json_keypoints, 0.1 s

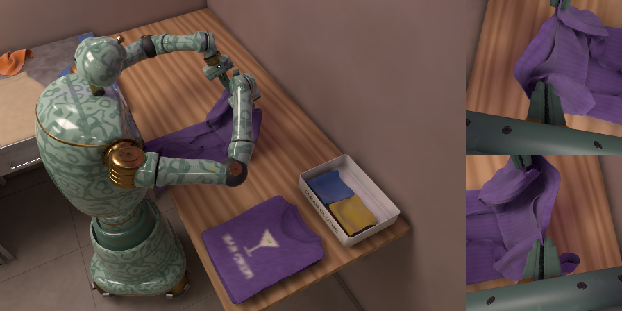R 584 -70 1005, 27 40 -88, 96 -2 28, 3. L 583 64 1002, 24 -41 -88, -96 2 -28, 3. Base. Camera 64 -1000 1984, 28 58 -77, 88 -48 -3
{"right": {"points": [552.1, -117.8, 1110.0, 573.1, -69.3, 1001.6, 595.6, -69.9, 1008.3]}, "left": {"points": [553.7, 113.0, 1107.7, 572.1, 64.0, 999.1, 593.8, 63.7, 1005.3]}, "base": [0.0, 0.0, 0.000]}

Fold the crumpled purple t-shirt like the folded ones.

{"right": {"points": [548.1, -117.8, 1114.6, 571.1, -69.3, 1006.8, 590.2, -69.8, 1012.5]}, "left": {"points": [549.8, 113.5, 1112.3, 567.4, 64.6, 1003.5, 590.9, 64.2, 1010.2]}}
